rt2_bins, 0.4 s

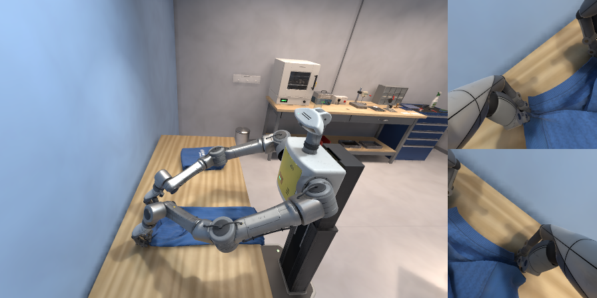R 820 -107 24, -22 0 -97, 97 0 -22, 0, tips 19 54 131, 25 58 137, 5 43 131, -11 50 131. L 812 103 24, -22 0 -97, -97 0 22, 0, tips 17 -42 135, 26 -54 136, 7 -54 137, -11 -51 131. Base. Camera 535 771 963, -9 -86 -50, -100 6 7

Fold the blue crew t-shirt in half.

0 127 128 128 128 128 128 255 128 127 128 128 127 128 128 128 128 128 128 128 127 129 127 128 128 128 255 128 127 128 128 128 128 128 128 128 128 128 128 128 128 128
